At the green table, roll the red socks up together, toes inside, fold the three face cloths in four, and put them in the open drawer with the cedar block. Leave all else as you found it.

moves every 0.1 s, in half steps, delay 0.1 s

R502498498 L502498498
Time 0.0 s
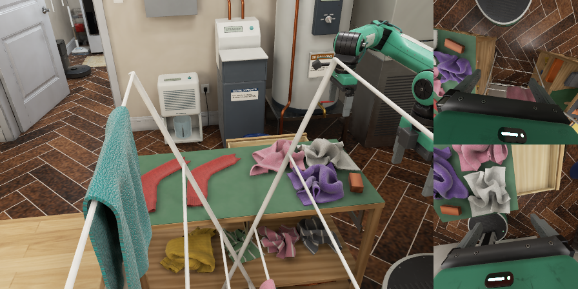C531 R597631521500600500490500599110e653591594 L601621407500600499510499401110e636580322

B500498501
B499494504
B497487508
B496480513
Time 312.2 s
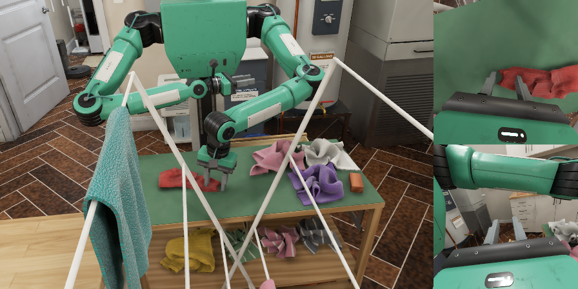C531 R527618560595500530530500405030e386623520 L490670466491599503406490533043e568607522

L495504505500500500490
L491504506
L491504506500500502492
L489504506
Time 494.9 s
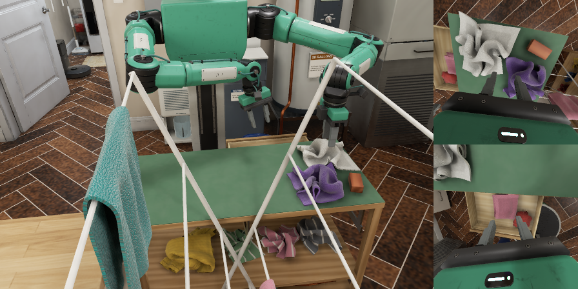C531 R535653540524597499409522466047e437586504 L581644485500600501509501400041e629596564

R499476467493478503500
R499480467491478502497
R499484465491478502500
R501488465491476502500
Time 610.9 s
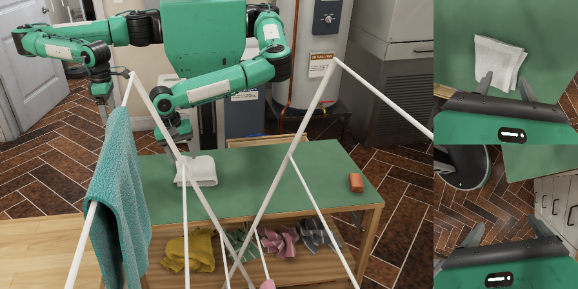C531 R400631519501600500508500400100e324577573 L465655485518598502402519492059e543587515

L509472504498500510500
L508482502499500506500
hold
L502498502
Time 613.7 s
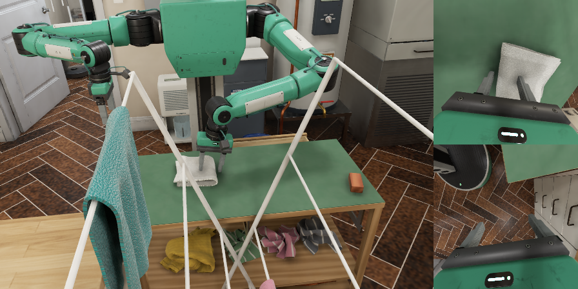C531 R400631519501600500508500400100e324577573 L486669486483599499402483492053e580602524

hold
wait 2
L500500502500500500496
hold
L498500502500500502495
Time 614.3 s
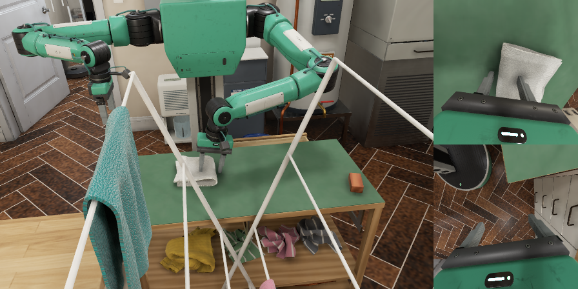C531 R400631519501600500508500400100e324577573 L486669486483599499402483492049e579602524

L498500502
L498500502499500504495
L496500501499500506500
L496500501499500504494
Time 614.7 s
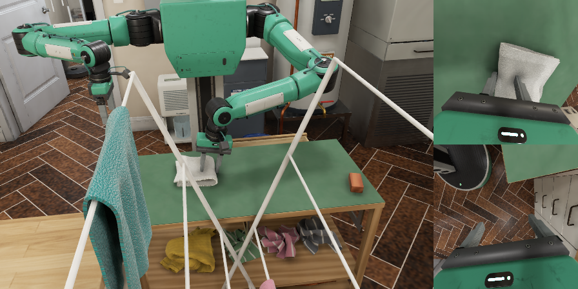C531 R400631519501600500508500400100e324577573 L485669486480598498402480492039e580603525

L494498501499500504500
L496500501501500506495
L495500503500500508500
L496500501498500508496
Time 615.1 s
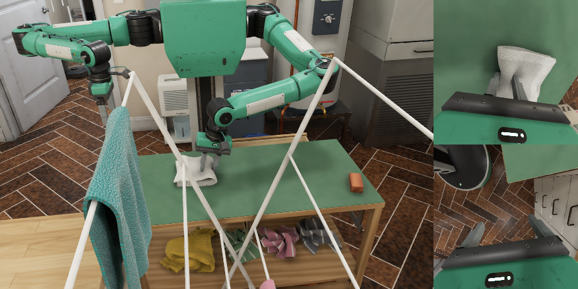C531 R400631519501600500508500400100e324577573 L484669486476597498403476492028e581604525

L496500501498500508500
L495500503499500506496
L495500503501500506500
L496500501501500504490
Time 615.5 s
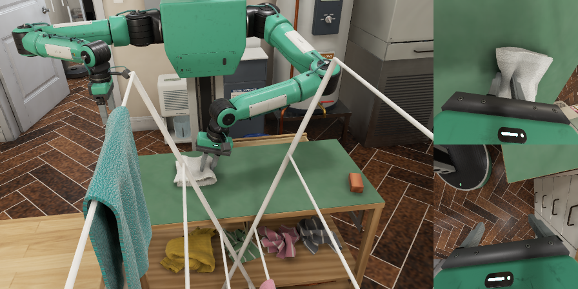C531 R400631519501600500508500400100e324577573 L482669486472596498404471492021e582605526

L496498501
L498500502500500502500
hold
L499502504
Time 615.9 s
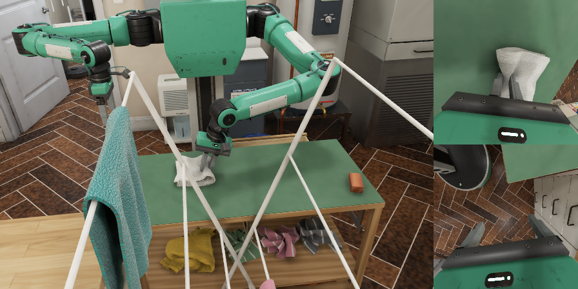C531 R400631519501600500508500400100e324577573 L482669485470595498405470492015e582605527

L497500504500500500490
hold
L499502504500500500495
L499502504500500500494
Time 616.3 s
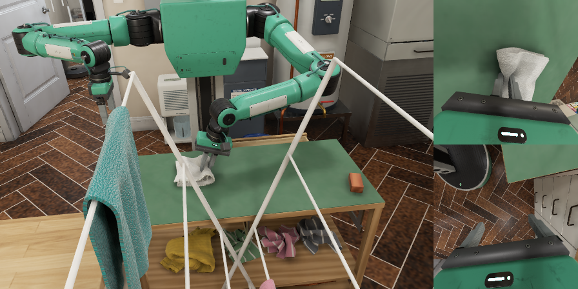C531 R400631519501600500508500400100e324577573 L481668485470595498405470492013e582605526

L499502504500500500493
L497502504
hold
L499502504
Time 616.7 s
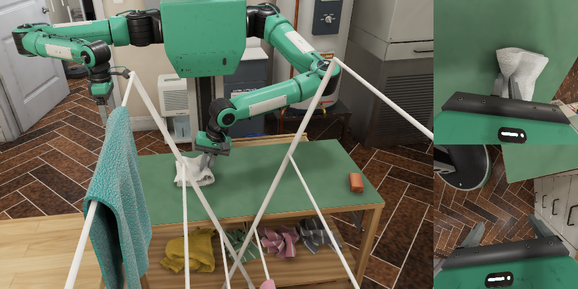C531 R400631519501600500508500400100e324577573 L481668485470595497405470492012e582605526

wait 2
L495486505500500502500
L491472504499500504500
L491464504501500504500
L493462505501500504500
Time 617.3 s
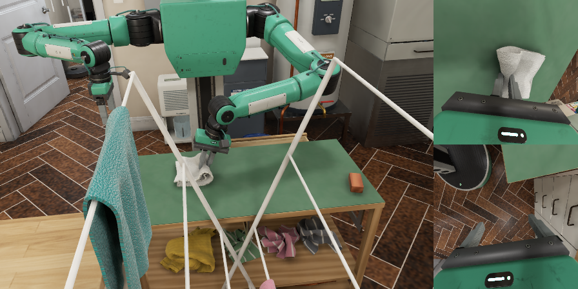C531 R400631519501600500508500400100e324577574 L480664486469595497405469492012e582603526

L495460505499500504500
L499462506499500506500
L501462506
L501462506499502506500
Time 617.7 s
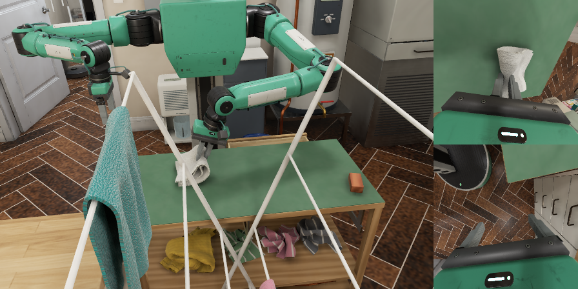C531 R400631519501600500508500400100e324577573 L479657486466594497406466491012e583601525

L504460511
L513458517501500504500
L520456521501500504500
L525456526499500506500
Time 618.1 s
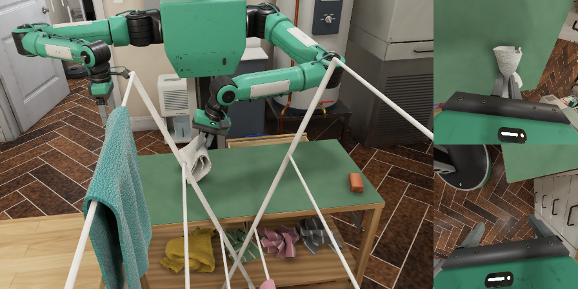C531 R400631519501600500508500400100e324577573 L480648489464593497407464492012e587597527

L531460529499500506500
L534468532
L536478532501500504500
L540488533501500506500
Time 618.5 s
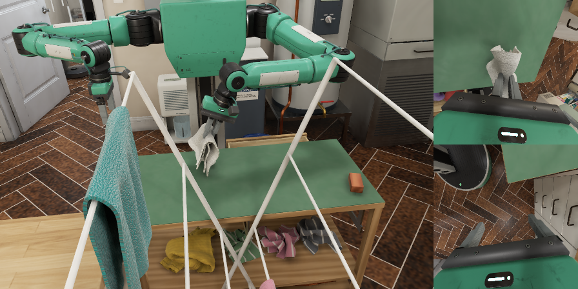C531 R400631519501600500508500400100e324577573 L487640495461592497408461492012e596595531

L548496536501500506500
L555498540501502506500
L565498542500502508500
L573498544500500508500
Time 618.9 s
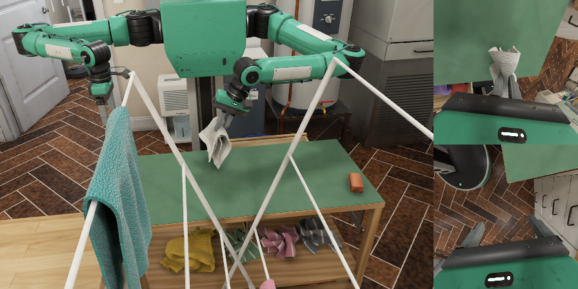C531 R400631519501600500508500400100e324577573 L497640502457590497410457492012e609596541

L576498546500500508500
L577496551502500509500e570492578
L577496553502502509500
L575498552502502509500
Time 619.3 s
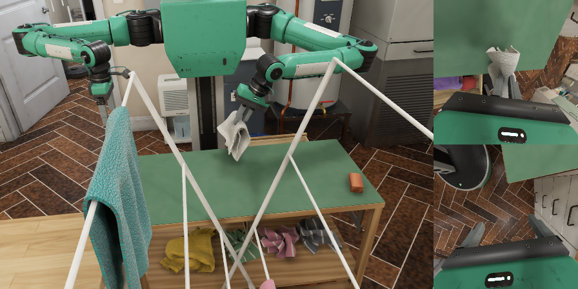C531 R400631519501600500508500400100e324577574 L514639512452588498412452492012e625595559

L569498553501500506500
L564498554501500506500
L562502558500500508500
L561506562500500508500
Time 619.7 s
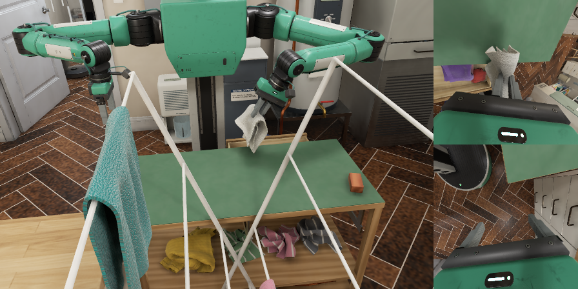C531 R400631519501600500508500400100e324577573 L529639524448586498415448492012e637593579

L560510567500500508500
L559512571500502508500
L555516571500502508500
L552518566500500508500
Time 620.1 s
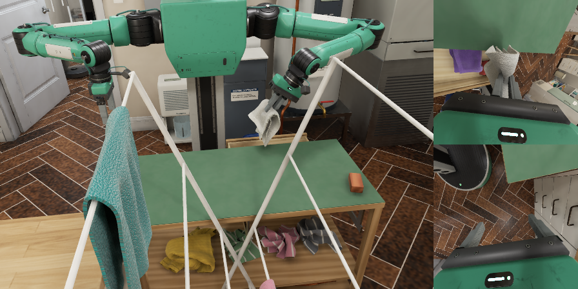C531 R400631519501600500508500400100e324577573 L542642539444583498418444492012e643587604

L547522561500500508500
L542524556498500508500
L535526548498500508500
L530530541498500508500
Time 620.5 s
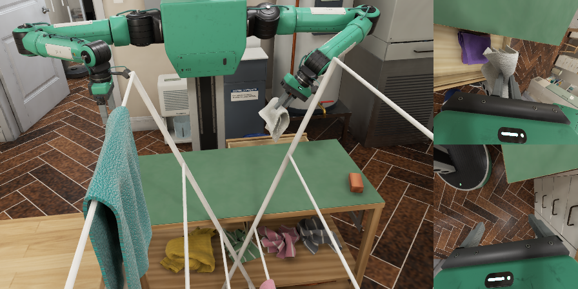C531 R400631519501600500508500400100e324577573 L552647551439580498421440492012e644578622

L527538536499500506500
L526546534499500506500
L524552532497500505500
L521558529497498505500
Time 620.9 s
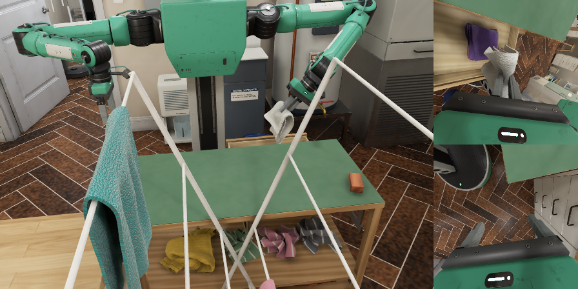C531 R400631519501600500508500400100e324577573 L558656559436577497423436493012e643574629

L515564526497498505500
L512562521497498505500
L508538512
hold
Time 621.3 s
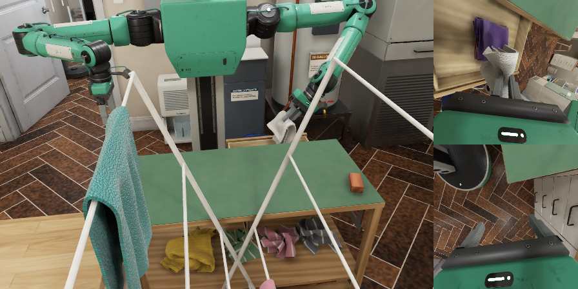C531 R400631519501600500508500400100e324577573 L562670564434575495426434493012e643575628

L498498502
hold
hold
hold
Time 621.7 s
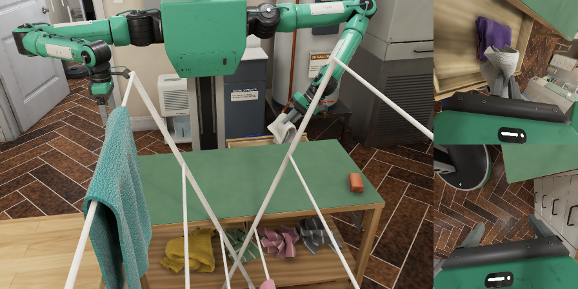C531 R400631519501600500508500400100e324577573 L562670564434575495425434493012e643575628

L498498502
L496498499
hold
L498498502
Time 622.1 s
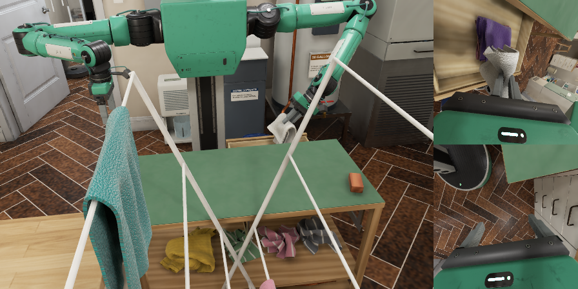C531 R400631519501600500508500400100e324577573 L561670564434575495425434493012e643575627

hold
hold
hold
hold
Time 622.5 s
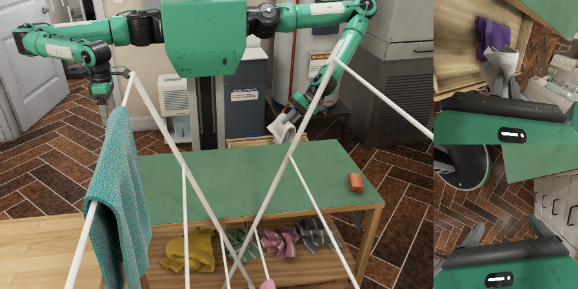C531 R400631519501600500508500400100e324577573 L561670564434575495425434493012e643575627

hold
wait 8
L480500500498500508500
L462502498498500512500
L460504498498500512500
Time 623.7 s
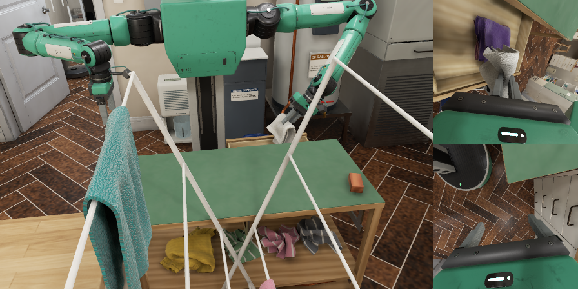C531 R400631519501600500508500400100e324577573 L558670564432573494427432493012e644577625

L462506496498500512500
L466506497500500512500
L469508500500500510500
L476510499498500508500
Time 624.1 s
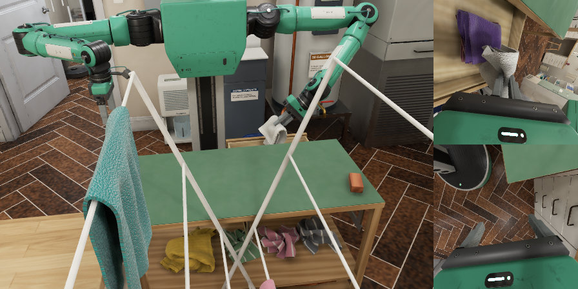C531 R400631519501600500508500400100e324577573 L551672563426567494433426494012e644582620

L482510500498500508500
L486512499498500508500
L490514500498500508500
L492516500
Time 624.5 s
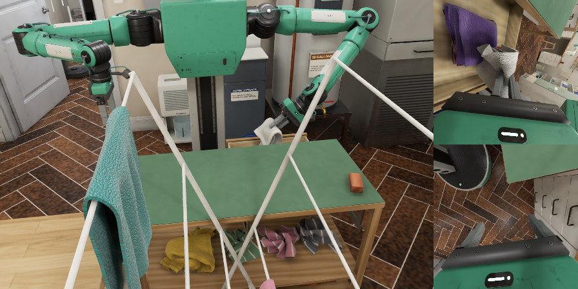C531 R400631519501600500508500400100e324577573 L547675562423564493436423494012e644586617

L493516503499500504500
L498516502499500504500
L504516501
L510516502
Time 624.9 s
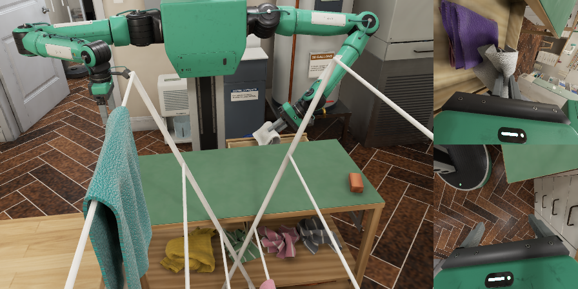C531 R400631519501600500508500400100e324577573 L546679562422562493438422495012e644588616

L518516504
L522514504
L522514502
L522514502500500500500
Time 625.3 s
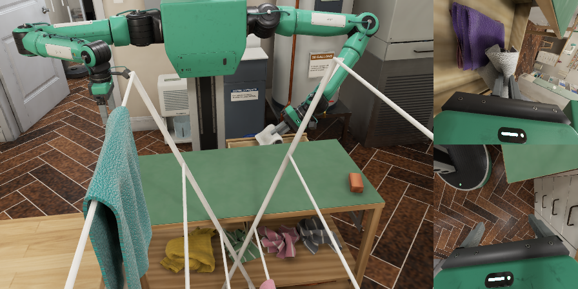C531 R400631519501600500508500400100e324577573 L550683563422562493438422495012e644588616

L522514504
L522514504500500498500
L522512502501500496500
L524512503499500494500
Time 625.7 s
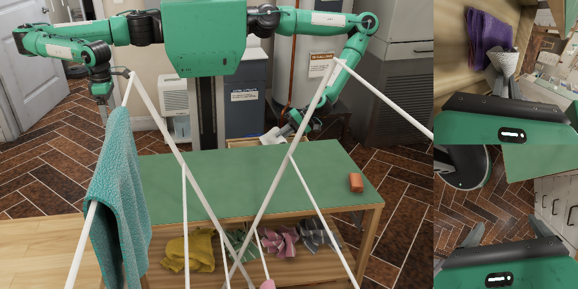C531 R400631519501600500508500400100e324577573 L555686563423563494437423494012e644588617

L524512503499500494500
L524510503500500492500
L526510503500500490500
L526510503502500490500
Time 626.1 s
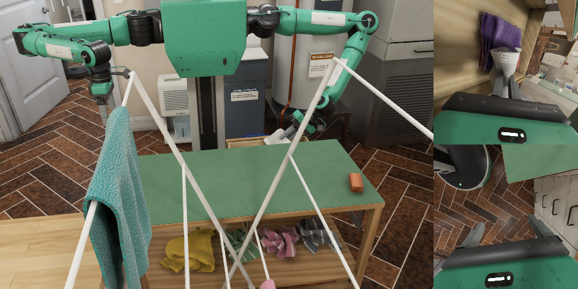C531 R400631519501600500508500400100e324577573 L561689563427568494432427494012e644586618

L526512503502500488500
L526512503501500486500
L524512503501500486500
L524512505501500486500
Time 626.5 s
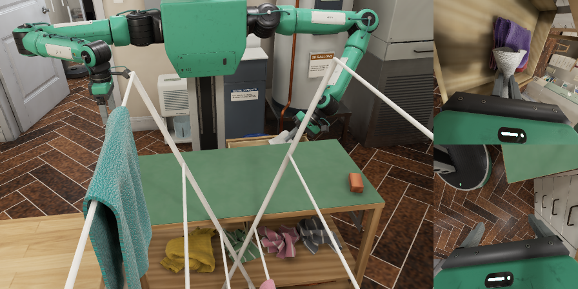C531 R400631519501600500508500400100e324577573 L566691564433574494426433493011e644585619

L524512505501500486500
L514506503500500490500
hold
hold
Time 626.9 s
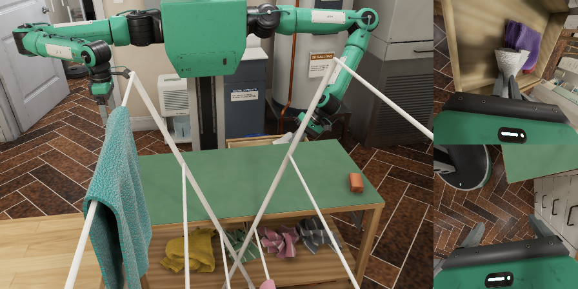C531 R400631519501600500508500400100e324577573 L570694564439579495421439493011e644584619

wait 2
L502500502
L505502503501500494500
L511506504500500490500
L513508505500500488500
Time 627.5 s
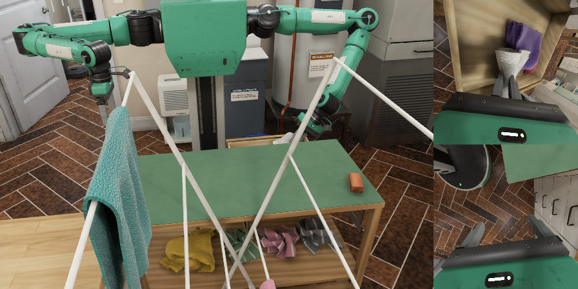C531 R400631519501600500508500400100e324577573 L571694564441581495420441493011e644584619

L513508505500500488500
L513508505501500486500
L513510505501500484500
L514510503501500484500
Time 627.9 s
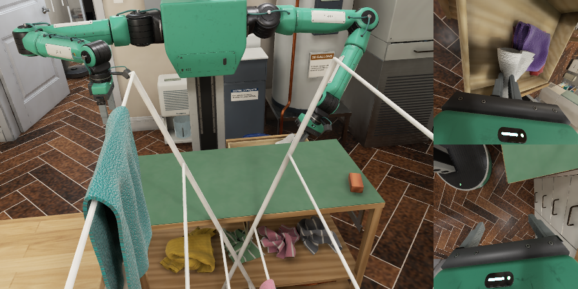C531 R400631519501600500508500400100e324577573 L574696565449586495415448493011e644584619

L514512503501500484500
L514512503502500482500
L514512503502500480500
L514514503502500478500
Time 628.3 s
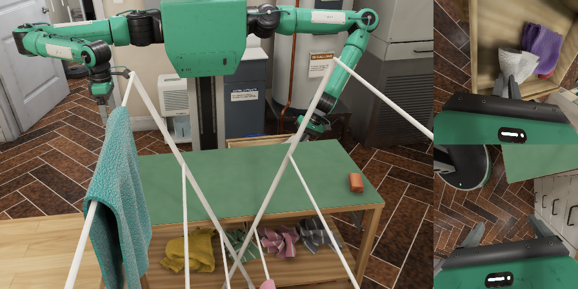C531 R400631519501600500508500400100e324577573 L577699565460591497409459492011e644586618

L512514502502500478500
L512514502502500480500
L512514502502500480500e500512482
L510514502502500480500e499512475
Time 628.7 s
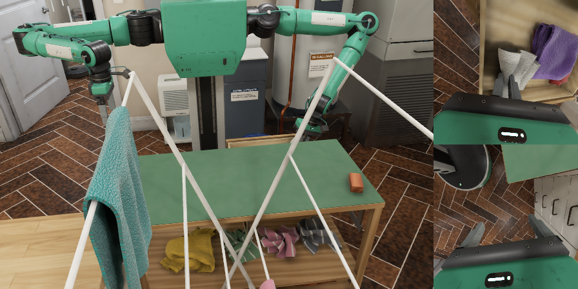C531 R400631519501600500508500400100e324577573 L579702566473596498404473491011e644588616

L508516502502500480500e501514478
L507516504502500480500e500518482
L507514504502500482500
L504508501500500488500
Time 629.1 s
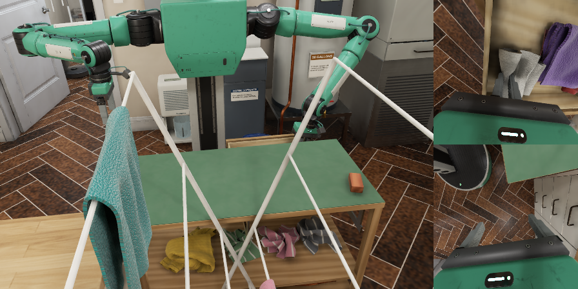C531 R400631519501600500508500400100e324578573 L581706566487599499401487491011e643592611

hold
hold
hold
L502500502501500496506
